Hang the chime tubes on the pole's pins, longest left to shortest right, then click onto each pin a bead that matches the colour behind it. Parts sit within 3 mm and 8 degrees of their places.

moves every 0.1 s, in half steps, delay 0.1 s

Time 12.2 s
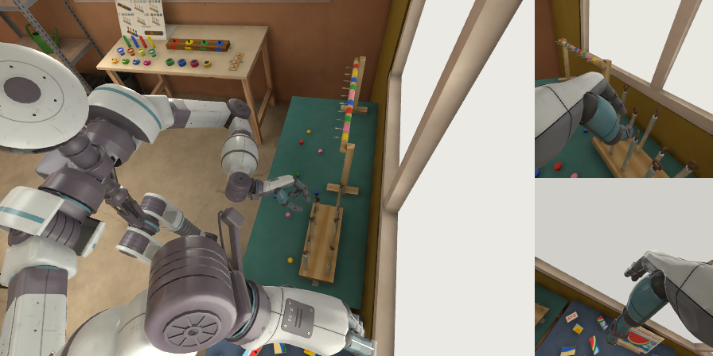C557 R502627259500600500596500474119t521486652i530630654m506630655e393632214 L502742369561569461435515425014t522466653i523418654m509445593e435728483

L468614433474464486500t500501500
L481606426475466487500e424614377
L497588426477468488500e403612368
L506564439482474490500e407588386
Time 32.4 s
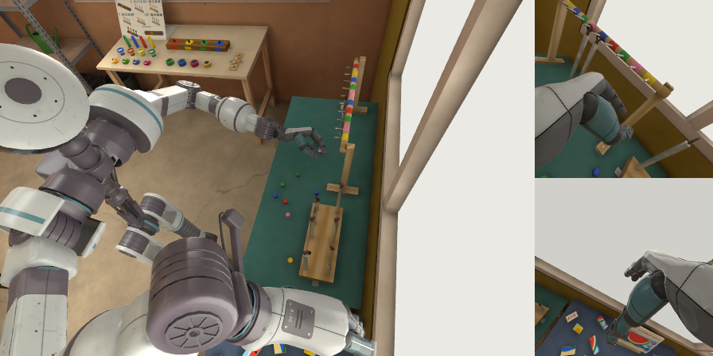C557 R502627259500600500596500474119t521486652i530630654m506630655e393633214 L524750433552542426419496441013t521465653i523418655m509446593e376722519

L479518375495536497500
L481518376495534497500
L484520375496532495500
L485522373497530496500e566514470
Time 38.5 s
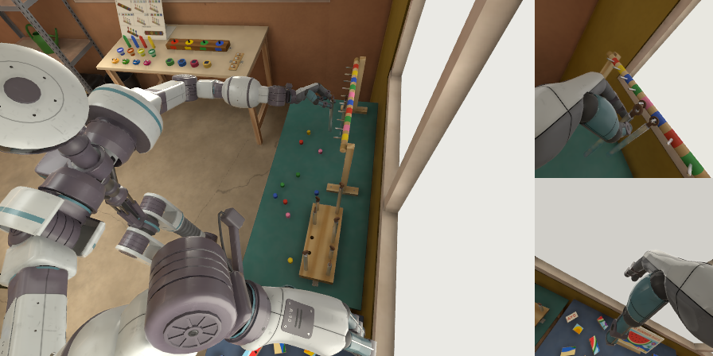C557 R502627259500600500596500474119t521486652i530630654m506630655e393632214 L546740502580534450447500415002t522459653i524428655m509444579e375715523

L550508563500480500500e542526477
L536510538500484500500e535526478
L519508515
hold
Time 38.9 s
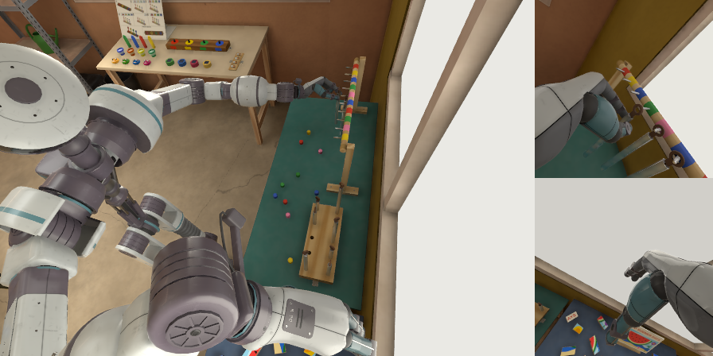C557 R502627259500600500596500474119t521486652i530630654m506630655e393633214 L555742514585534459457499410002t522459653i524428655m509444579e383718520

hold
L498500499502498501500
hold
hold
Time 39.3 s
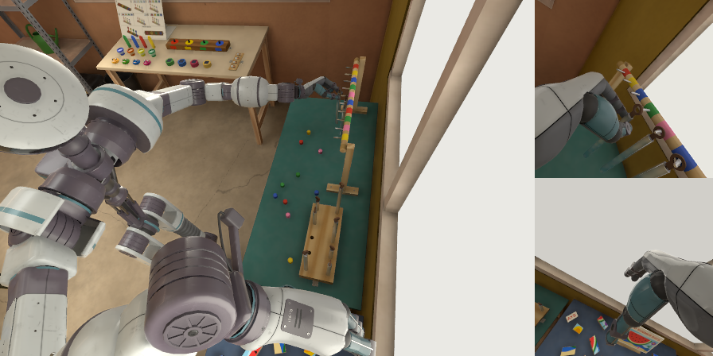C557 R502627259500600500596500474119t521486652i530630654m506630655e393633214 L555741514585534461458500409002t522459653i524428655m509444579e384719519

hold
hold
L507500499498498499500
L515500497496494498500
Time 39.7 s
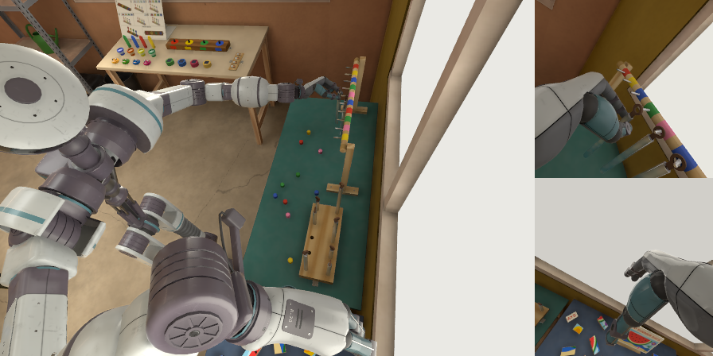C557 R502627259500600500596500474119t521486652i530630654m506630655e393633214 L555742514585535461458500409002t522459653i524428655m509444579e384719519

L527500492
L534500489
L533500490
L524502493
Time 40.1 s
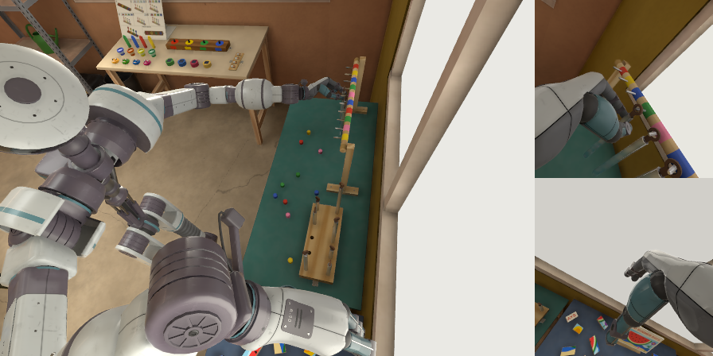C557 R502627259500600500596500474119t521486652i530630654m506630655e393633214 L561742513586533462460499408002t522459653i524428655m509444579e389723516

L514502496
L504502500
hold
L500500500
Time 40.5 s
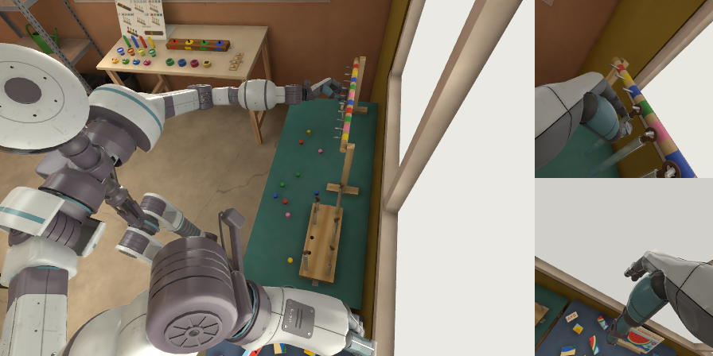C557 R502627259500600500596500474119t521486652i530630654m506630655e393633214 L563742512587533462460499408002t522459653i524428655m509444579e392723514

hold
hold
L500498500
L500496500
hold
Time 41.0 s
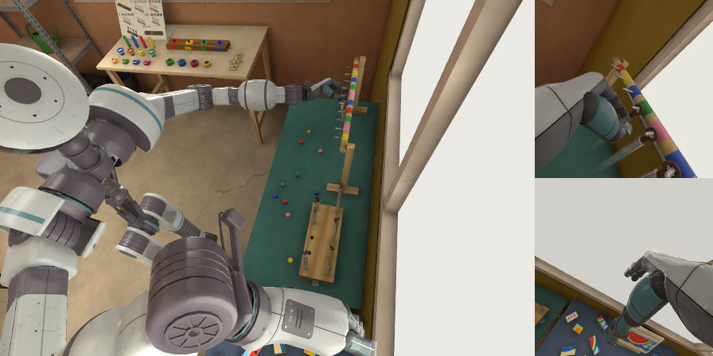C557 R502627259500600500596500474119t521486652i530630654m506630655e393633214 L563742512587533462460499408002t522459653i524428655m509444579e392724514

hold
hold
L500500500499498502500
hold
L501500498
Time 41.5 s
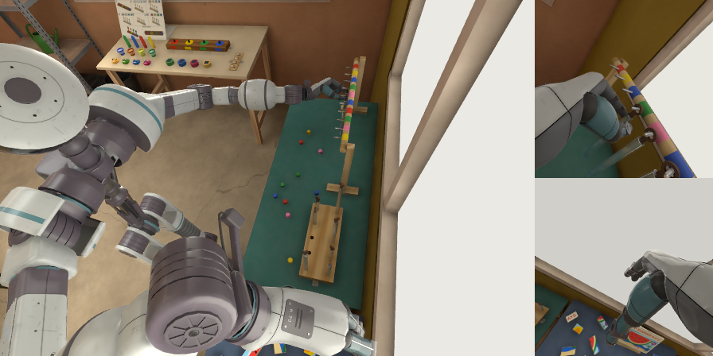C557 R502627259500600500596500474119t521486652i530630654m506630655e393633214 L563742512587534463461499408002t522459653i524428655m509444579e392723514

L501502498
L500502500
hold
hold
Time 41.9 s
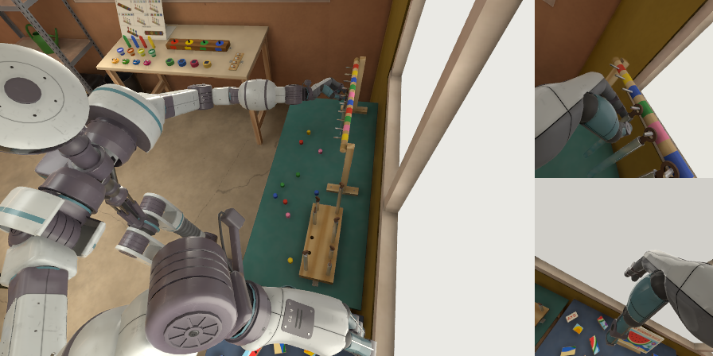C557 R502627259500600500596500474119t521486652i530630654m506630655e393633214 L564742512587534463461498408002t522459653i524428655m509444579e392723514

L500502500t501495499i501505499
L500504500t501500500i500501500e499498502
Lt500501500i500499500e499498502
hold
Lt500501500i500499500
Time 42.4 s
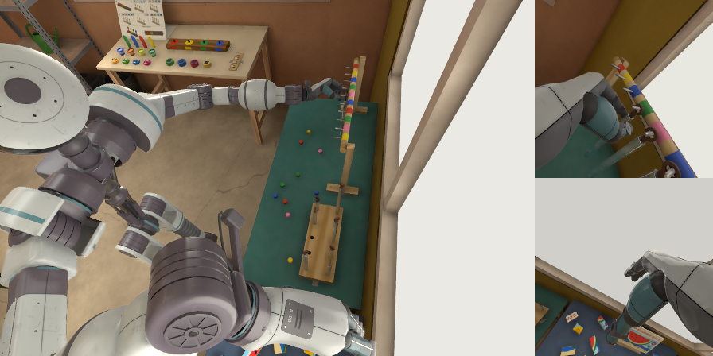C557 R502627259500600500596500474119t521486652i530630654m506630655e393633214 L563742512587534463461499408004t523461653i524427655m509444579e392723514

Li500499500
Lt499505500i499495500m500500501
L496498500t499508500i498490499m500500502
L479492505m500501509
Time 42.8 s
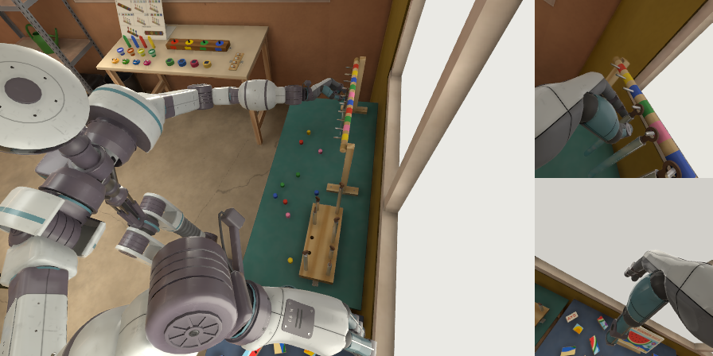C557 R502627259500600500596500474119t521486652i530630654m506630655e393633214 L563743512587534463461498408007t522462653i524425655m509444579e392723514

L459486505t499503500i499495500m500501506
L437488477500504500500m500503506e439492519
L424496438498508499500t500499500m500502505e432504511
L429506404498512499500e438520496
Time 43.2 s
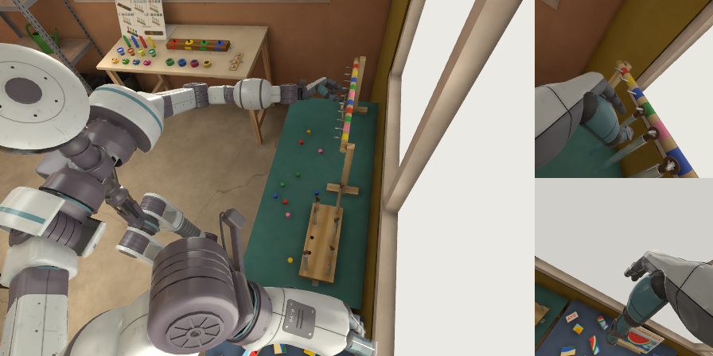C557 R502627259500600500596500474119t521486652i530630654m506630655e393633214 L556741511586534462461498408017t521468653i523416655m509446586e385722517

L442516384500512500500e452534483
L454518375500514500500m500499502e467538477
L458522372500514500500e474536477
L461520374500516500500e478534477
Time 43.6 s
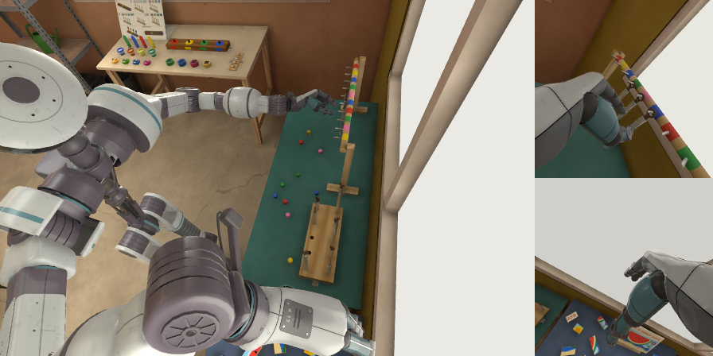C557 R502627258500600500596500474119t521486652i530630654m506630655e393632214 L544742489583534456454498411015t521468653i523416655m509448591e375728514

L461516374500518500500m499499502e486530476
L461516374500518500500e489526478
L461518374500520500500m500499501e493522480
L466516374498520499500e497522480
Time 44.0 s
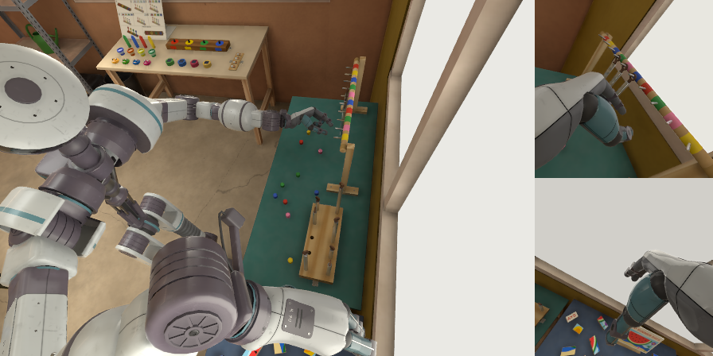C557 R502627259500600500596500474119t521486652i530630654m506630655e393633214 L536746464578534448445499417016t521468653i523416655m508446593e371734509

L466518374498522499500e502520480
L467516373500522500500e506520481
L467514373500522500500e511520479
L466516374500522500500e516518479
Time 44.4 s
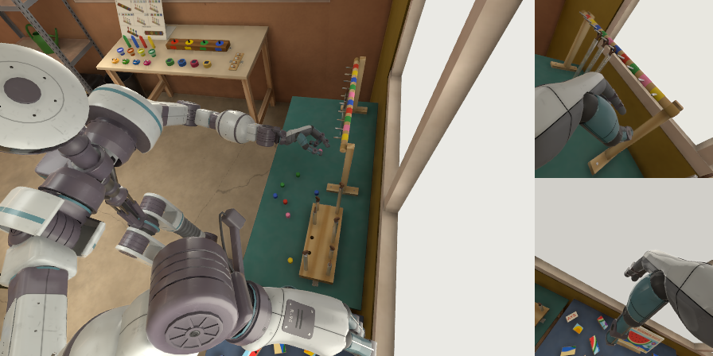C557 R502627259500600500596500474119t521486652i530630654m506630655e393632214 L528749438570533437434499425016t521468653i523416655m509446593e372740504

L466516374500524500500e519518478
L469514374500524500500e524518477
L469514374500524500500e529518477
L469514374500524500500e534516475
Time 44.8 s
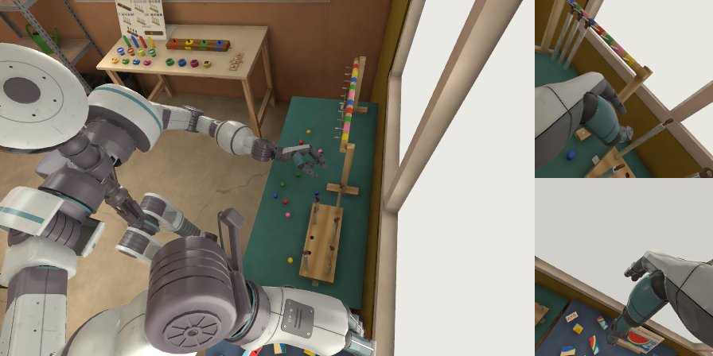C557 R502627259500600500596500474119t521486652i530630654m506630655e393632214 L522752411560534428423499436016t521468653i523416655m509446593e375744499

L470514375500526500500e538514475
L471512373500528500500e544512474
L470512375500528500500e548510474
L471510373500530500500e559506475
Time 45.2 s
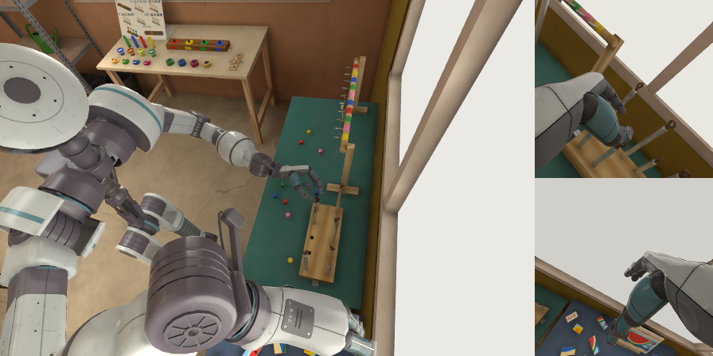C557 R502627259500600500596500474119t521486652i530630654m506630655e393632214 L515755385547533418414500450016t521468653i523416655m509446593e382748493

L471508373500532500500e569500478
L472508371502534501500e578492479
L473506374502536501500e586486476
L475506382500534500500e583486472
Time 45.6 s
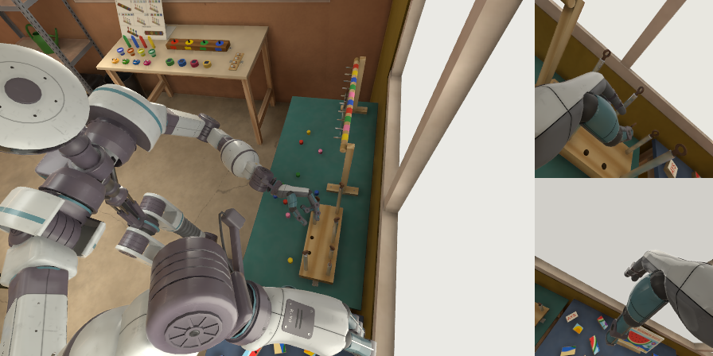C557 R502627259500600500596500474119t521486652i530630654m506630655e393633214 L508757359529534411405500469016t521468653i523416655m509446593e395750487

L475512395500528500500e573488471
L482512420500520500500e556492473
L488504446502514501500e540494481
L493506476502508501500e521496491
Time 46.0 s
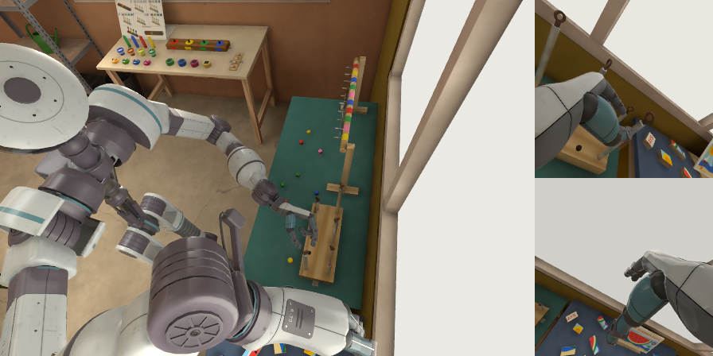C557 R502627259500600500596500474119t521486652i530630654m506630655e393632214 L503758337512533407401501487016t521468653i523416655m509446593e408748481

L498502492
hold
hold
hold
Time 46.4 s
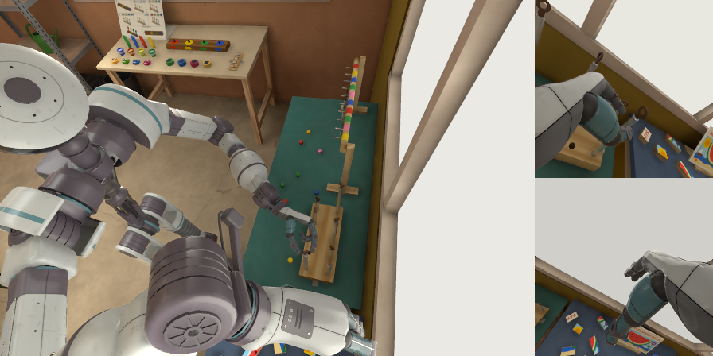C557 R502627259500600500596500474119t521486652i530630654m506630655e393632214 L502758334509534406400500491016t521468653i523416655m509446593e411748480

hold
L503504490500502500500i500502500
L503508481500506500500t500496500i501505500
L502510476i501505500
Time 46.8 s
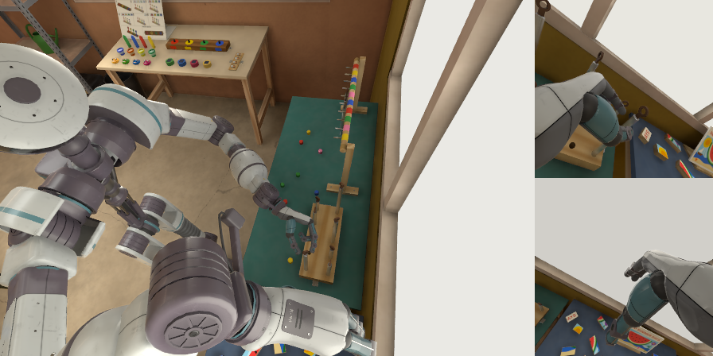C557 R502627259500600500596500474119t521486652i530630654m506630655e393632214 L502759333508534406400500491016t521468653i523417655m509446593e411748479

L503508479i501505500
L499506486t500497500i500505500
Lt500497500i500505500
L500500500t500497500i500505500
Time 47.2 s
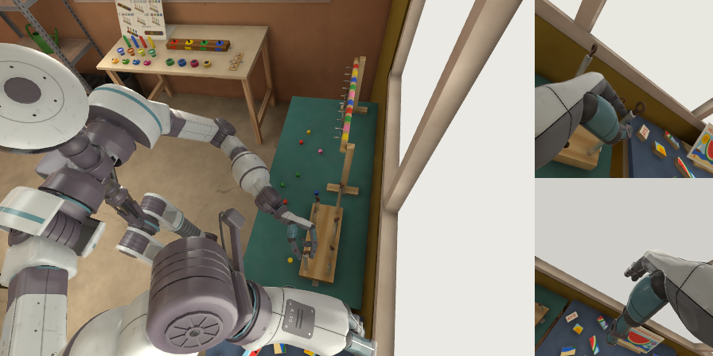C557 R502627259500600500596500474119t521486652i530630654m506630655e393633214 L502761329506534406400500493009t521463653i524423655m509446593e413749476

Lt500497500i501505500
Lt500497500i501505500
L500498500t500499500i500502499
L500478500t500496499i500505498m500500498
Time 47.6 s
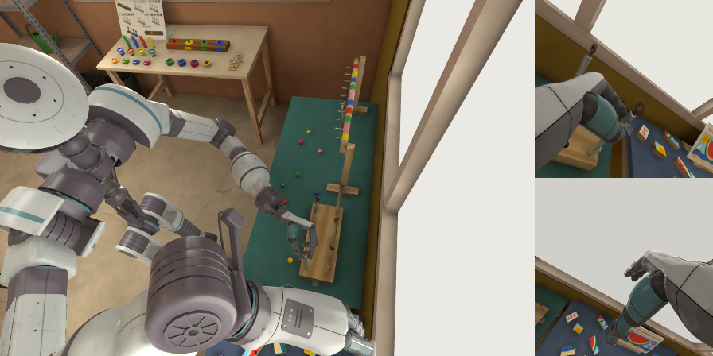C557 R502627259500600500596500474119t521486652i530630654m506630655e393632214 L502761329506534406400500493004t522461653i524428656m509446593e413749476

L500456500t500492498i501508497m500501496
L501436503t501491497e527474517
L500432513500498500500t501491497i502509497m500500496
L501444553500494500500t501491498m500500496
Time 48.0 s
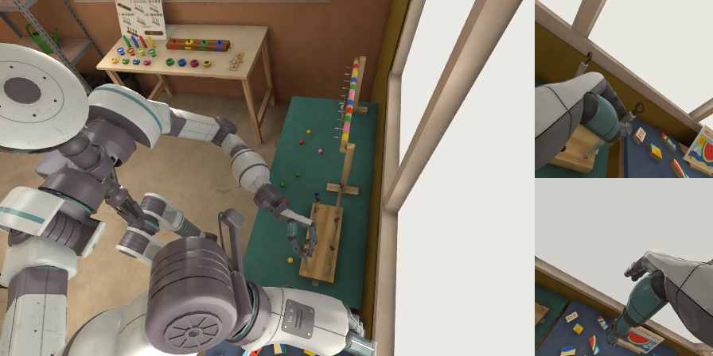C557 R502627259500600500596500474119t521486652i530630654m506630655e393632214 L502753329506534406400500493002t522460653i524429655m509447589e416746478

L503464595500488500500m500500496
L505480625500484500500m500500496e444466586
L504488634500482500500e436462588
L505496637498482499500m500500496e428460586
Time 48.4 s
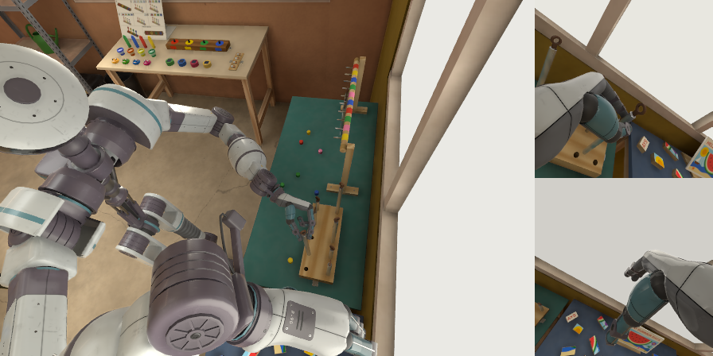C557 R502627258500600500596500474119t521486652i530630654m506630655e393633214 L503745345513534407401500486002t521460653i525429655m509446585e411740490

L506502635498482499500
L510502633500482500500
L514500633500482500500m500499498e429456564
L518500635500482500500e430456558
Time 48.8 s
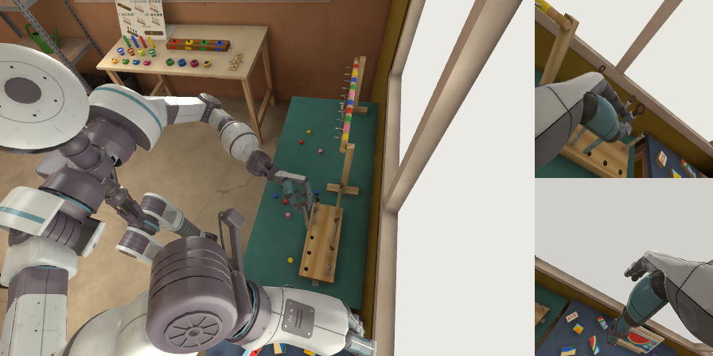C557 R502627259500600500596500474119t521486652i530630654m506630655e393633214 L504744372525534409403500474002t521460653i525429655m509446581e396732506

L522502635500480500500e433462548
L525502634500478500500t502491498m500499499e436470538
L530502633500478500500e440474531
L534500630498478499500e445478525
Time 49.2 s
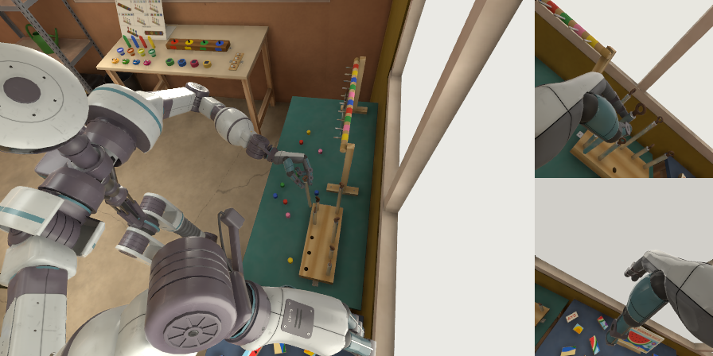C557 R502627259500600500596500474119t521486652i530630654m506630655e393633214 L509744399536535413408500462002t521460653i525429655m509445579e383723516

L538498630498478499500e452482517
L538502630500476500500e458486514
L544498629501476498500e467490510
L545502627500476500500e476492507
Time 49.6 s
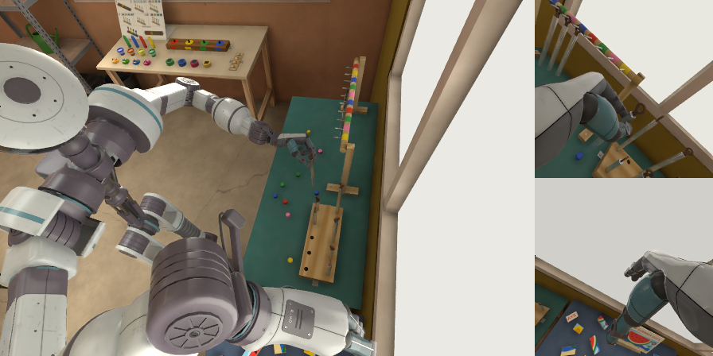C557 R502627259500600500596500474119t521486652i530630654m506630655e393632214 L516744426548534419414500449003t521460653i525429655m509444579e374718521

L548500629500476500500e479496505
L549496627500476500500e487496502
L546502625500476500500e492498502
L548500626500476500500e499498502
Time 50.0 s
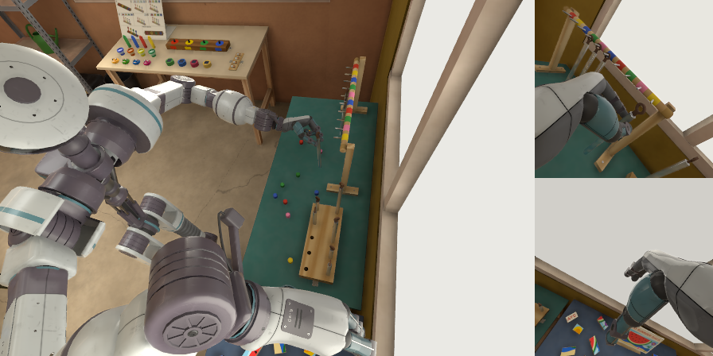C557 R502627259500600500596500474119t521486652i530630654m506630655e393632214 L526743451560534428423499436003t521460653i525429655m509444579e370716523

L548502626502476501500e504500500
L550498625501478498500e511496501
L549500623500478500500t503491498i500508498e518496501
L551502623500480500500e522496501
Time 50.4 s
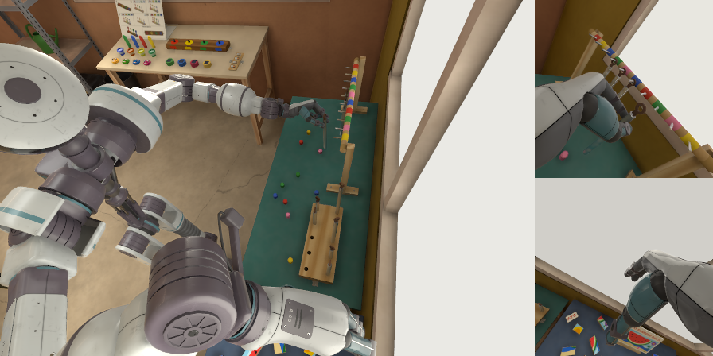C557 R502627259501600500596499474119t521486652i530630654m506630655e393632214 L535743477570534437433500425003t521460653i525429655m509444579e371714524

L552502622500480500500e530494500
L554502623502480501500
L556500619502478501500
L553502613500478500500
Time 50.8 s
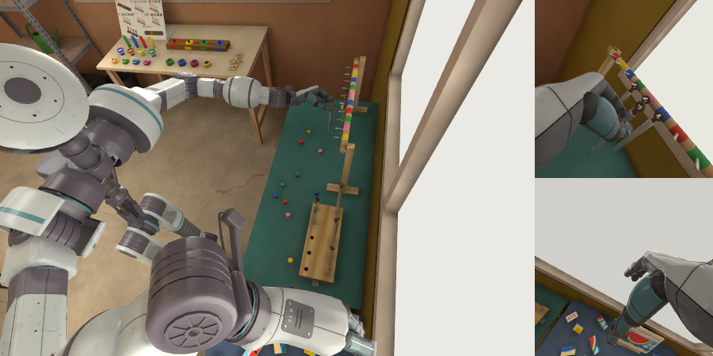C557 R502627259500600500596499474119t521486652i530630654m506630655e393632214 L546743502578534447444500417003t522459653i524428655m509444579e377712524

L550502600500478500500e545508488
L543500576500482500500e540504490
L532500549502486501500
L516502525
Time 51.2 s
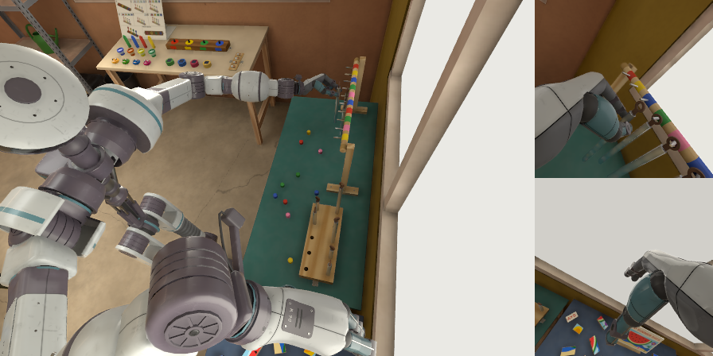C557 R502627259500600500596500474119t521486652i530630654m506630655e393633214 L556743523584534457455499411003t522459653i524428655m509444579e386712523

hold
hold
hold
hold
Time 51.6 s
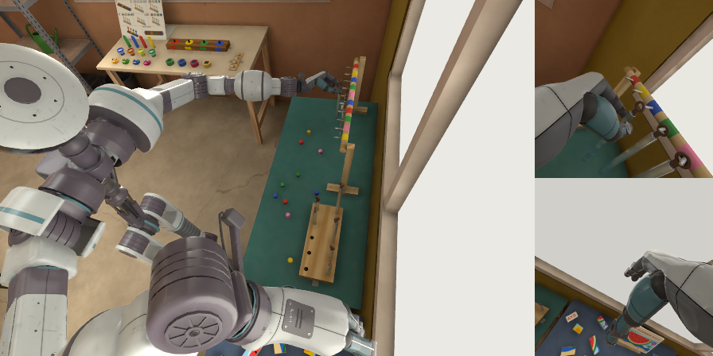C557 R502627259500600500596500474119t521486652i530630654m506630655e393633214 L558744526585534460458500409003t523459653i524428655m509444579e388713522

hold
L508498498502498496500
L516496495505496496500
L525498491
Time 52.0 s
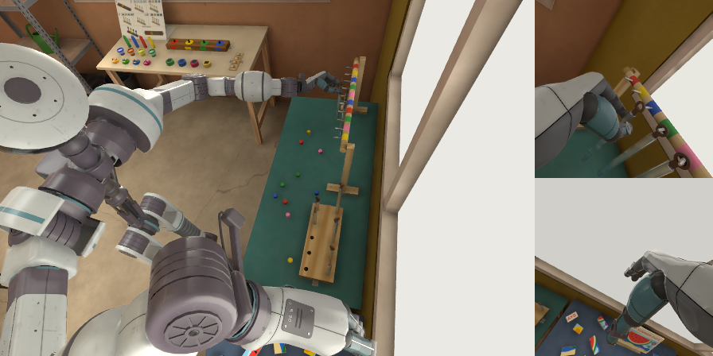C557 R502627259500600500596500474119t521486652i530630654m506630655e393633214 L559743526586534461459501409003t523459653i524428655m509444579e388714521

L533500490
L533502490501498498500
L527502492
L516504495
